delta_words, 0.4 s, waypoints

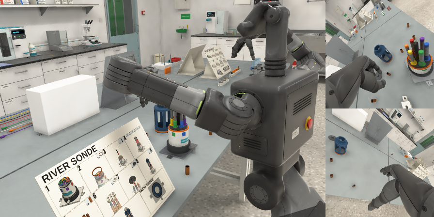R 412 241 1404, 0 100 0, -69 0 72, 96, tips 15 -12 123, 21 106 124, 4 106 125, -13 107 122, -28 104 102. L -96 393 1150, 0 100 0, -31 0 -95, 11, tips 15 -28 124, 15 -66 125, 7 -43 74, -10 -40 66, -21 -39 60. Base. Camera 626, -1 34 94, 100 3 0

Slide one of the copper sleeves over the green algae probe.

R right 0 L left 88 down 63 away 22 ccw 26 open 1t500500500i500500500m500500500r500500500l500499499 B500500500
